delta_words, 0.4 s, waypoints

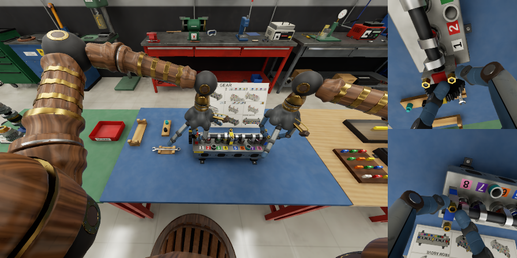R 382 511 407, 0 100 0, -84 0 55, 18, tips 0 -19 178, 146 0 158, 0 19 179, -146 0 158. L 15 510 411, -9 100 0, 50 4 -87, 20, tips 0 20 179, 146 0 158, 0 -20 179, -146 0 157. Base. Head 10 48. Camera 689, 0 75 66, 100 0 0

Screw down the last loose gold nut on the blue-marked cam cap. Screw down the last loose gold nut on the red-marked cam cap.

R left 1 near 1 ccw 3 close 9t500504500i500500500m500495500r500500500 L down 1 ccw 4 close 11t500494500i499500500m500505500r500500500 B500500500
